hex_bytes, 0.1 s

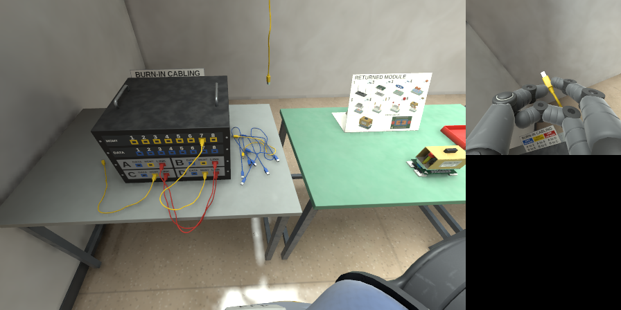R 89 -186 799, -10 16 98, 85 53 0, 0, tips 0 -2 170, 15 23 178, -15 -24 120. Base. Head -14 46. Camera 1573, 0 72 69, 100 0 0

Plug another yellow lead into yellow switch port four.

800800800800800800FFF800800800800800800800800800800800800800800
